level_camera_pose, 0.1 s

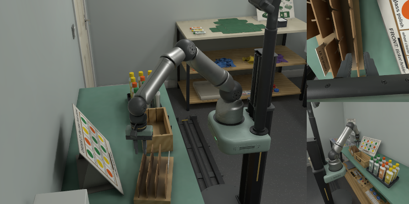R -92 890 1224, 0 100 0, -99 0 11, 24. Base. Camera 1032, -2 47 88, 100 4 0
R477723556500600500401500511024 B500500500

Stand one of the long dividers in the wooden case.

R476724552500600500400500507024
